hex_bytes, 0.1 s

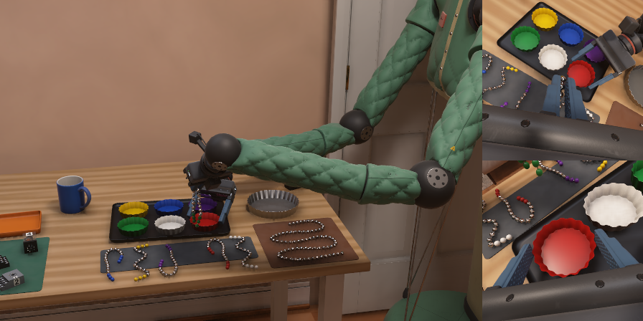R -103 877 1738, -29 57 -77, -93 0 36, 89. L -119 721 1612, -36 70 62, 87 0 50, 8. Camera 908, 0 37 93, 100 0 0

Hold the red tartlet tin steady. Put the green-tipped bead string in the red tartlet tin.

7FF8017FF8008008003A388D8AF8B38677F579EF2F
